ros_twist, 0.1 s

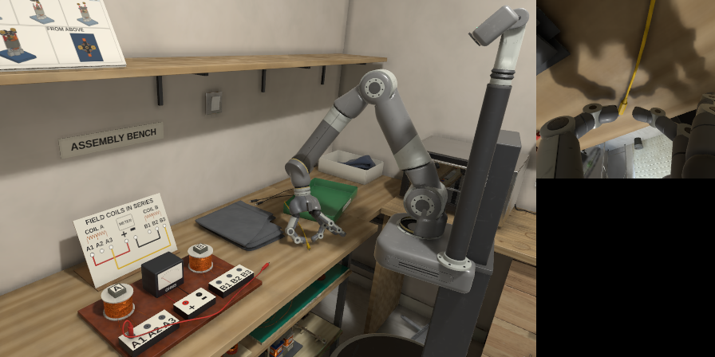R 416 68 21, -31 17 -94, -70 -71 10, 20, tips 0 -23 158, 30 122 159, 0 20 160, -30 125 157. Base. Camera -45 1245 743, 45 -82 -36, -87 -50 5

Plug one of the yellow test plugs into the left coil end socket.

twist: {linear: {x: 0.004, y: 0.003, z: -0.050}, angular: {x: 0.00, y: 0.00, z: 0.00}}
gripper: {position: 0.021}
thumb: {thumb_x: 0.000, thumb_y: 0.000, thumb_z: 0.000}
index: {index_x: 0.000, index_y: 0.000, index_z: 0.000}
middle: {middle_x: 0.000, middle_y: 0.000, middle_z: 0.000}
ring: {ring_x: 0.000, ring_y: 0.000, ring_z: 0.000}
cmd_vel: {linear: {x: 0.000, y: 0.000}, angular: {z: 0.00}}
